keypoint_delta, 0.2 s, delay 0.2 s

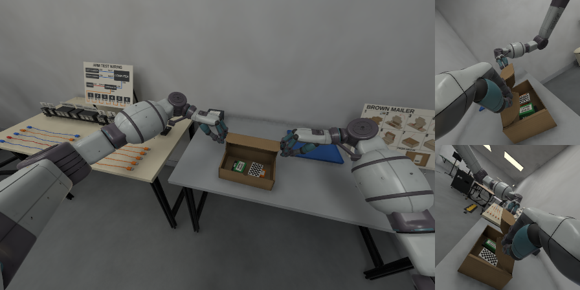R 288 466 482, -46 87 16, -83 -49 26, 0, tips 20 46 153, 31 60 154, 6 56 151. L 14 465 567, 47 88 -13, -84 48 24, 0, tips 21 -50 153, 30 -65 155, 6 -58 151. Base. Camera 656, 0 66 75, 100 0 0

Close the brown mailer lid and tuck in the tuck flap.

R483541475502503495502504495t501503499i500504500m500508503 L500542470495501496495502496t500497499i501501499m499491503 B500500500
